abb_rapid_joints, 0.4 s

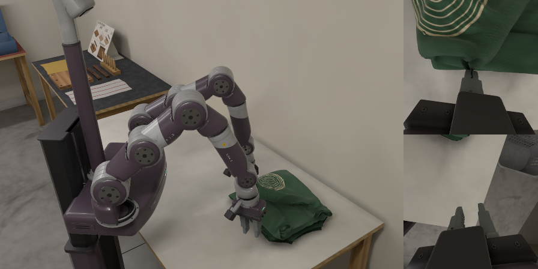R joints -13 45 -4 114 0 20 -52, 462 -99 215, 9 2 -100, 90 -43 7, 30. L joints 6 61 -7 115 -2 9 24, 436 227 115, 2 1 -100, 46 -89 0, 2. Torso joints 834. Base. Camera 479 -1069 1137, -14 85 -50, 99 13 -6
T_ROB_R: MoveAbsJ [-12.6,44.7,-4.3,114.1,0.1,20.1,-52.2], vmax, fine, tool0;
T_ROB_R: g_MoveTo 30.4;
T_ROB_L: MoveAbsJ [5.6,60.8,-6.7,115.4,-2.2,9.3,24.1], vmax, fine, tool0;
T_ROB_L: g_MoveTo 1.9;
Set_torso [833.5];
Set_base [0.0,0.0,0.0];

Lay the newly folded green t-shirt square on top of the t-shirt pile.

T_ROB_L: MoveAbsJ [3.8,60.4,-6.6,114.4,-0.6,11.8,39.8], vmax, fine, tool0;
T_ROB_L: g_MoveTo 0.0;
Set_base [0.0,-0.1,0.0];
